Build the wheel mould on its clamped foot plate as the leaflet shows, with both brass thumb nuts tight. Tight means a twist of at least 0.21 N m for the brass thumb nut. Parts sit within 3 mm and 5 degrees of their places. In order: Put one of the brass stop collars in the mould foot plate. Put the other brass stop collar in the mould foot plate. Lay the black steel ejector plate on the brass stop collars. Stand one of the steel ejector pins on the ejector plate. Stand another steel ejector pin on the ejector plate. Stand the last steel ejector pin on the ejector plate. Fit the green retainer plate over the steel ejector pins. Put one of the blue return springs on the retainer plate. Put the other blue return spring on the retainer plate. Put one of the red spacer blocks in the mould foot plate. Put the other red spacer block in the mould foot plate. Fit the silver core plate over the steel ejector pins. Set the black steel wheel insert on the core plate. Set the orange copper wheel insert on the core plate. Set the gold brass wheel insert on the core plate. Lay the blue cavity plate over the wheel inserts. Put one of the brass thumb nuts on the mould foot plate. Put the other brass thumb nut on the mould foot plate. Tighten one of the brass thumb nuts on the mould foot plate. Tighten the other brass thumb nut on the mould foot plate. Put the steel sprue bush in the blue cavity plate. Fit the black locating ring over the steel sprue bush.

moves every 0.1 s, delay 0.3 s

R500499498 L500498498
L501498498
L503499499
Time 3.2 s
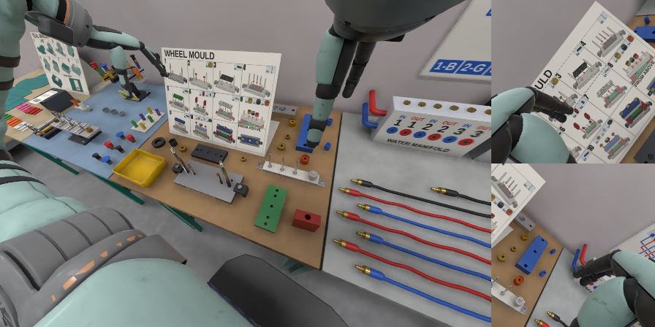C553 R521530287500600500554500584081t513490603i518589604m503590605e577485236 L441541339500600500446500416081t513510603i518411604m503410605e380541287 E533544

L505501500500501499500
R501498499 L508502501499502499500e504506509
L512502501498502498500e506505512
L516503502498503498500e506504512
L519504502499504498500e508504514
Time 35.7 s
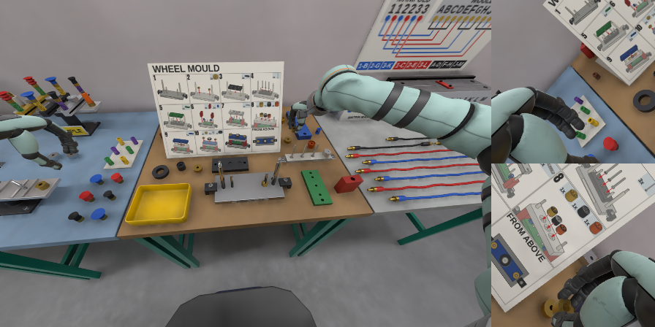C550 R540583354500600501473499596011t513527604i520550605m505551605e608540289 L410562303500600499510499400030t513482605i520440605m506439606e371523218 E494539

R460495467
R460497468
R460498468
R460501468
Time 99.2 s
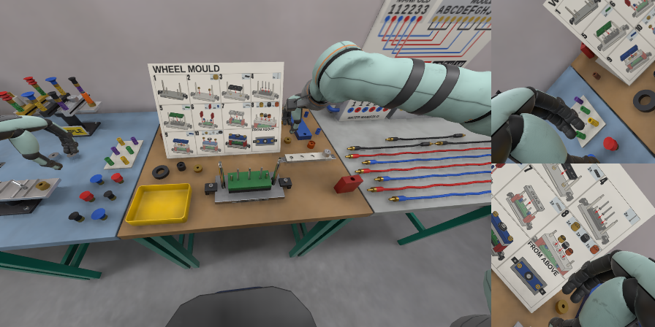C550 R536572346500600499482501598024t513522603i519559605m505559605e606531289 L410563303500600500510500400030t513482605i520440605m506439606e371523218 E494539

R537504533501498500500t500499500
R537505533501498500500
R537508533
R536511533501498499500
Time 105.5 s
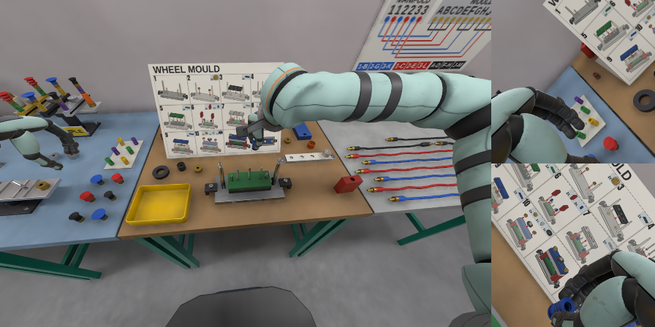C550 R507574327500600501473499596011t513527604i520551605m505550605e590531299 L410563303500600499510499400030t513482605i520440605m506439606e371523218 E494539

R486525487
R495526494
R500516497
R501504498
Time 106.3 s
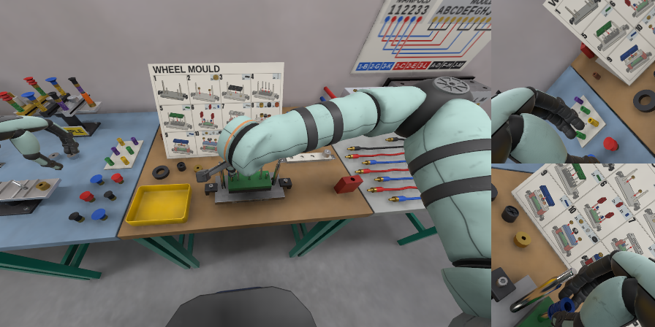C550 R493588316500600500473500596011t513527604i520551605m505550605e573534305 L410563303500600500510500400030t513482605i520440605m506439606e371523218 E494539

R502499500
hold
R502498499
hold
hold
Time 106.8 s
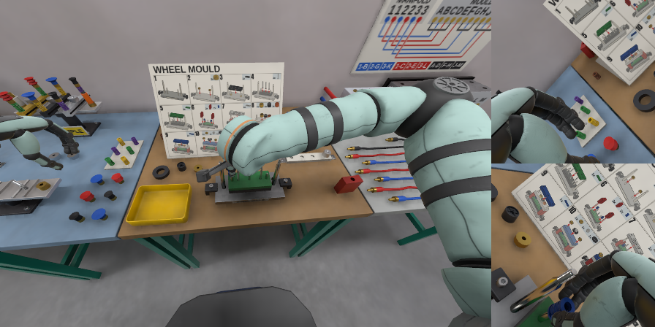C550 R493588316500600500473500596011t513527604i520551605m505550605e573534305 L410563303500600500510499400030t513482605i520440605m506439606e371523218 E494539

R501500499500500502500
R501503499500500504500
R502504499
R502505499500500502500
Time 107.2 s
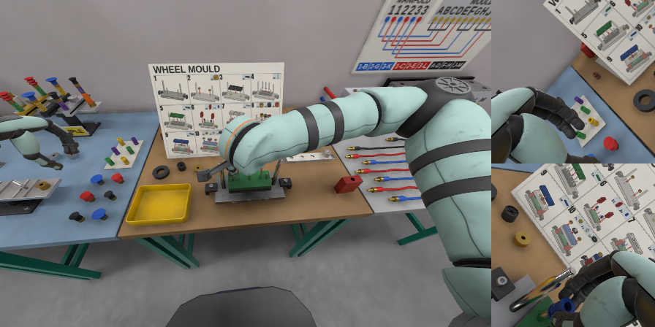C550 R493588316499600500473500596011t513527604i520551605m505550605e573534305 L410563303500600500510500400030t513482605i520440605m506439606e371523218 E494539

R501506499
R500507499
R500507499
R501507499
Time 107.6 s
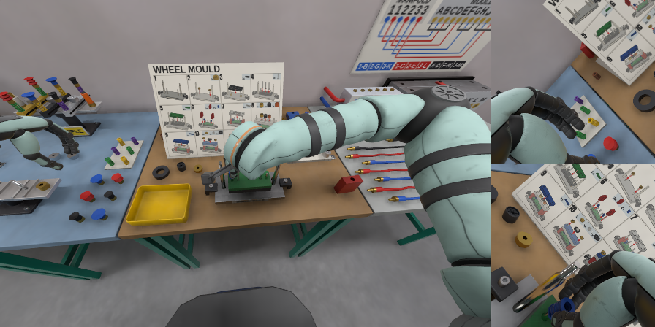C550 R493590316495600500473499596011t513527604i520551605m505550605e575537305 L410563303500600500510500400030t513482605i520440605m506439606e371523218 E494539

R502506499
R502505499
R501503499
hold
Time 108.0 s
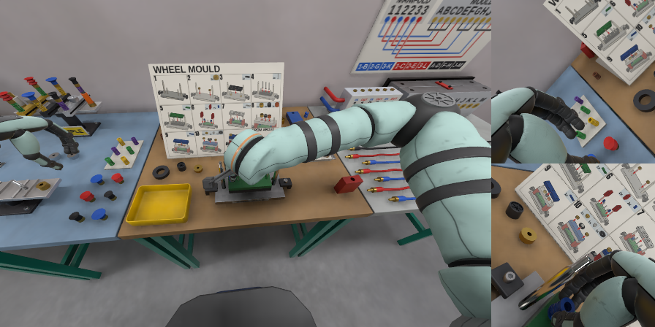C550 R493594316495600500473499596011t513527604i520551605m505550605e575540305 L410563303500600500510500400030t513482605i520440605m506439606e371523218 E494539

hold
Rt500504499i500498500m500498500
Rt500499500i500499500m500499500
Ri500501500m500501500
Rt500498500i500502500m500502500
Rt500498500i500503500m500503500
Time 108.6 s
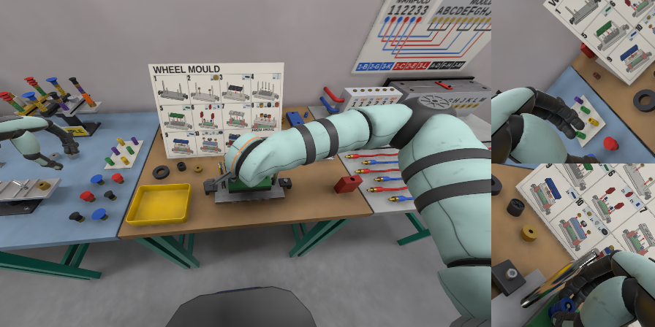C550 R493595316495600500473499596011t513527604i520551605m505550605e575541305 L410563303500600500510500400030t513482605i520440605m506439606e371523218 E494539

Rt500497500i500503500m500503500
Rt500495500i500506500m500507500
hold
Ri500504500
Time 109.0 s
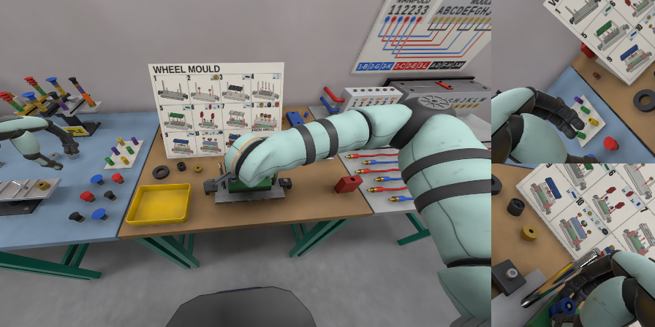C550 R493595316495600500473499596017t512524604i520553605m505553605e575541305 L410563303500600500510499400030t513482605i520440605m506439606e371523218 E494539

Ri500502500
hold
hold
R501490499
R501476499
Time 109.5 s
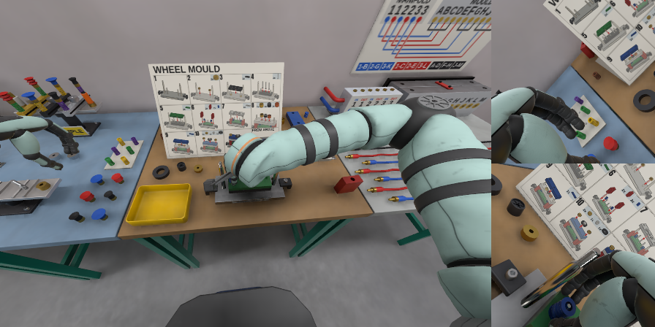C550 R493595316495600500473499596026t512520604i520558605m505559605e575541305 L410563303500600500510500400030t513482605i520440605m506439606e371523218 E494539

R501464499
R501455499
R501455499
R501463498
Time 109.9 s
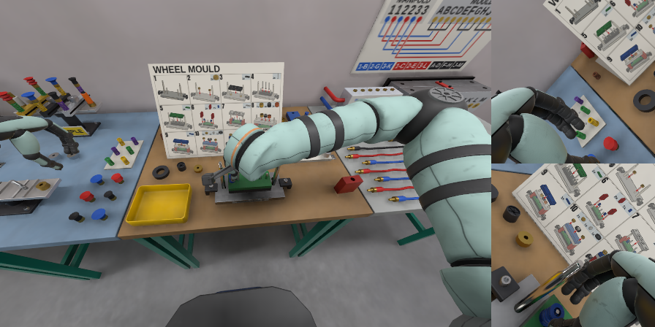C550 R493586316495600500473498596026t512520604i520559605m505559605e575535304 L410563303500600500510499400030t513482605i520440605m506439606e371523218 E494539

R501476499
R501489499
hold
hold
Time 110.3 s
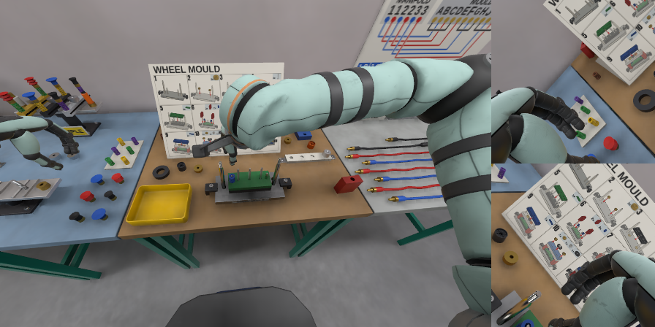C550 R493572316495600500473498596026t512520604i520559605m505559605e576526302 L410563303500600500510500400030t513482605i520440605m506439606e371523218 E494539

hold
R501498499 B503497500
B510488500
B520476499
B528467499
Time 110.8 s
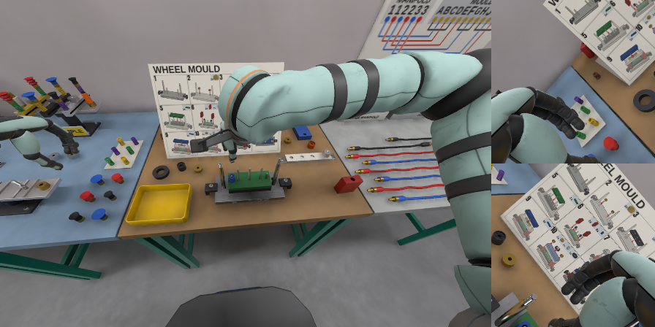C550 R493571316495600500473499596026t512520604i520559605m505559605e577524302 L410563303500600500510500400030t513482605i520440605m506439606e372523218 E494539

B533462499
B533461498
B529465498
B521474499
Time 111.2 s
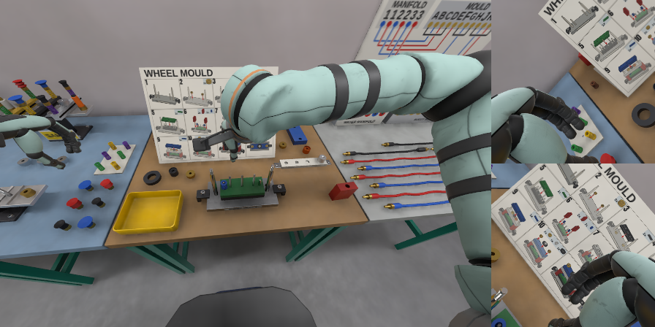C550 R494571317495600500473499596026t512520604i520559605m505559605e580525305 L411563304500600500510500400030t513482605i520440605m506439606e374523222 E494539

B512486500
hold
hold
hold
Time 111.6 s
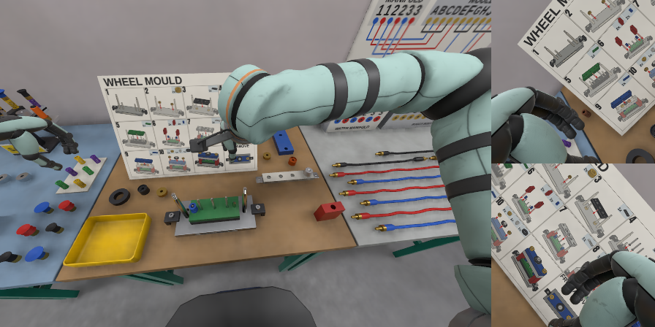C550 R492571315495600499473499596026t512520604i520559605m505559605e574523300 L410562303500600499510499400030t513482605i520440605m506439606e370522215 E494539

hold
hold
hold
hold
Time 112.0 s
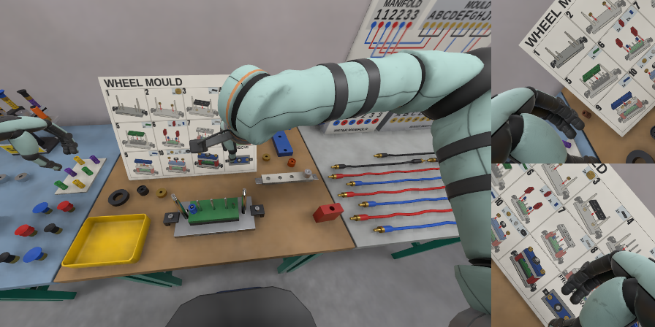C550 R493570316496600500473498596026t512520604i520559605m505559605e577524302 L410563303500600500510500400030t513482605i520440605m506439606e372523218 E494539

hold
R501483500t500498500i500502500m501502500
R504468503500501500500
R509463508500502500500i500502500
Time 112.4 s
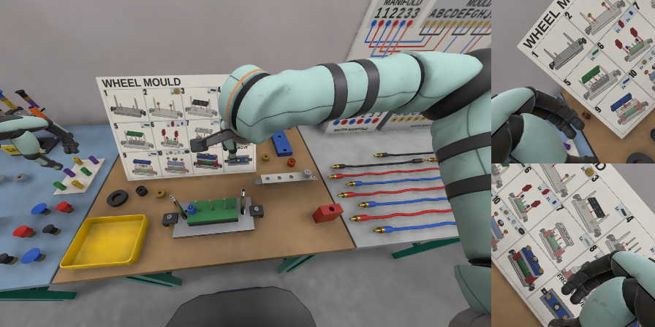C550 R493570316495600500473499596026t512520604i520559605m505559605e576524301 L410563303500600499510499400030t513482605i520440605m506439606e371523217 E494539

R513465514500502500500m500501500
R518473521500502499500
R522483528
R526495534500502500500
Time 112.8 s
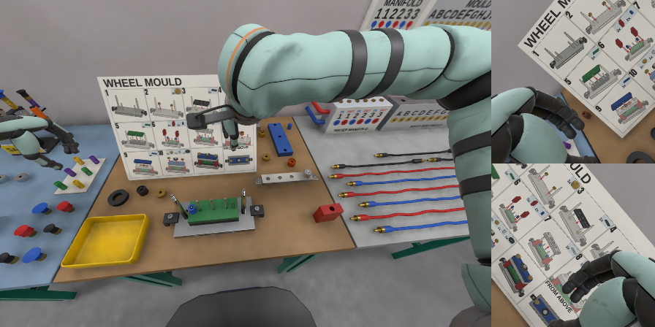C550 R495560318496600500475499597030t512518604i520561605m506560605e578518299 L410563303500600500510500400030t513482605i520440605m506439606e371523218 E494539

R528504537
R529511537501502499500
R530516538501502499500
R530519538501502499500
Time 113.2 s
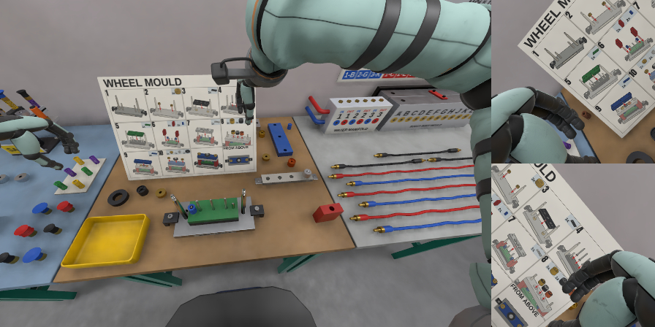C550 R505553333496600499478500597030t512518604i520561605m506561605e587521297 L410563303500600500510500400030t513482605i520440605m506439606e371523218 E494539

R529520537501502500500
R529521537501502500500
R529521537501503499500
R529521537
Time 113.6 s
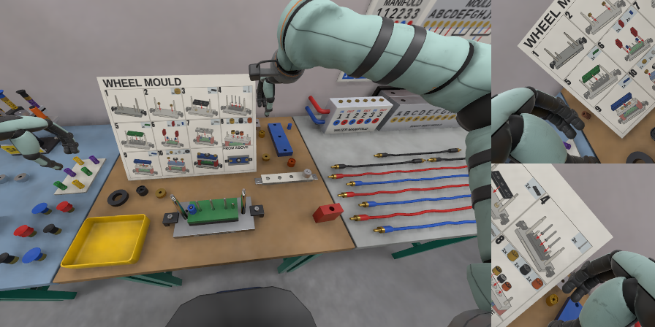C550 R516559348498600500480500598031t512518604i520561605m506561605e591527297 L410563303500600500510500400030t513482605i520440605m506439606e371523218 E494539

R528521537501502500500
R528521537501502500500
R528522537501502499500
R527524536501503499500
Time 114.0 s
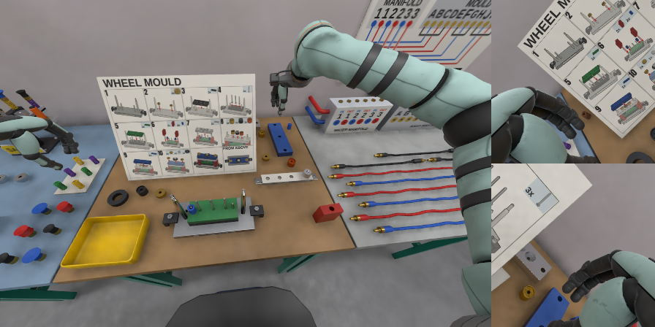C550 R529569365498600500483500599031t512518604i520561605m506561605e594536298 L410563303500600500510500400030t513482605i520440605m506439606e371523218 E494539

R526526535
R524529532501502499500
R521531528501502499500
R514529519501502500500
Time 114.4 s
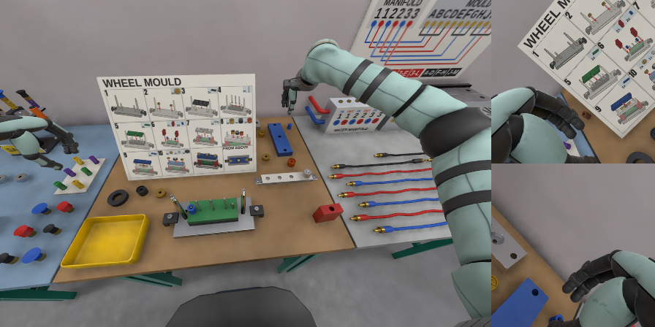C550 R541580382499600499486501599031t512518604i520561605m506561605e591543300 L410563303500600500510500400030t513482605i520440605m506439606e371523217 E494539

R507525510
R502514503
hold
hold
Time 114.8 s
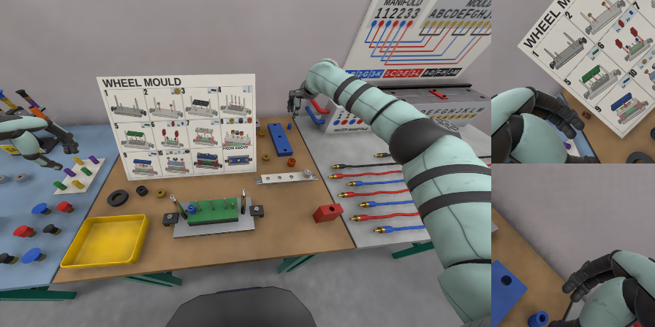C550 R551594394500600499489501599031t512518604i520561605m506561605e583551303 L410563303500600500510500400030t513482605i520440605m506439606e371523217 E494539

R501498499
hold
hold
R500511498501501499500
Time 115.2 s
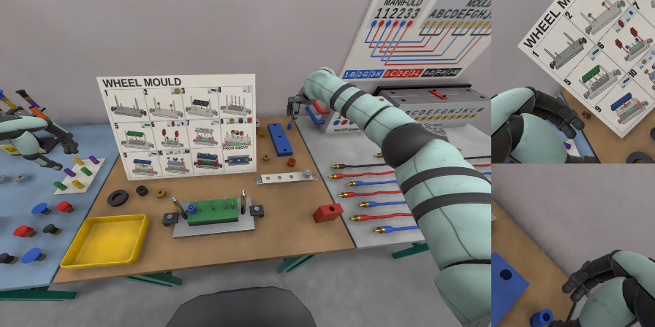C550 R551598395500600500489500599031t512518604i520561605m506561605e582553303 L410563303500600500510500400030t513482605i520440605m506439606e371523217 E494539

R501523498
R501523499
R500518499
R500508498
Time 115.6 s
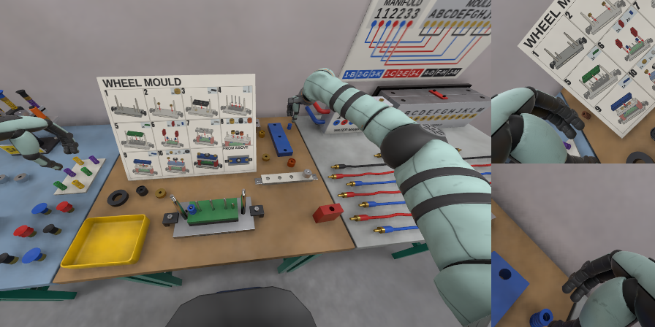C550 R551600395501600500490500599031t512518604i520561605m506561605e582554303 L410563303500600500510500400030t513482605i520440605m506439606e371523217 E494539

R501501498
hold
Rt500503500i500497500m500497500
Rt500505500i500495500m500495500
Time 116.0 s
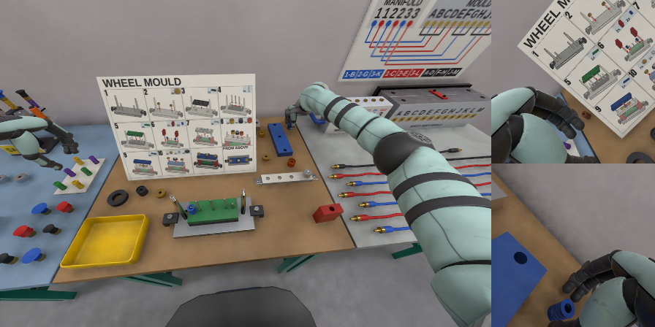C550 R551608395501600500490500600031t512518604i520561605m506561605e581558303 L410563303500600500510500400030t513482605i520440605m506439606e371523217 E494539

Ri500495500m500495500
Rt500505500i500495500m500495500
Rt500504500i500495500m500495500
Rt500504500i500495500m500495500
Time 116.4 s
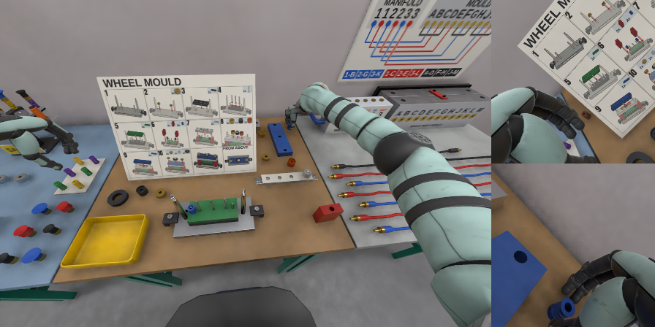C550 R551608395501600500490500600023t512522604i520557605m506557605e581558303 L410563303500600500510500400030t513482605i520440605m506439606e371523217 E494539

Rt500504500i500495500m500495500
Rt500504500i500495500m500495500
Rt500499500i500495500m500500499
hold
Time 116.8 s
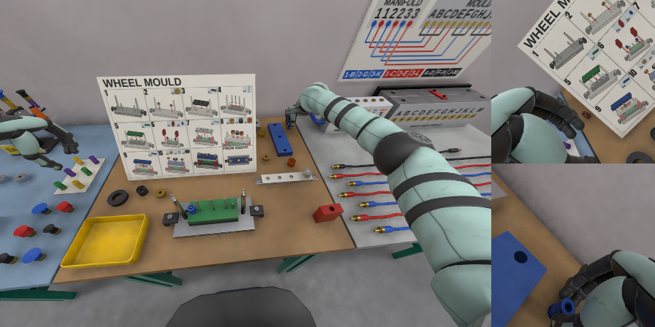C550 R551608395501600500490500600014t513525605i520552605m506552606e581558303 L410563303500600500510500400030t513482605i520440605m506439606e371523217 E494539

Rt501506498i500498499m500497498
Rt501511498i499498499m500495499
R500496497t501508498i499500499m500496499
R498485494i499498499
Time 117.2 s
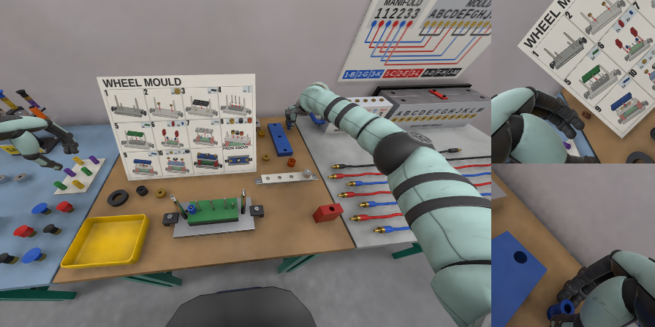C550 R551608395501600500490500600013t512524605i520548606m506552605e581558303 L410563303500600500510500400030t513482605i520440605m506439606e371523217 E494539

R495473488m499496499
R488468477
R482468466t500507498m499495498
R479471459t500508498i500496499m500495498e521481492
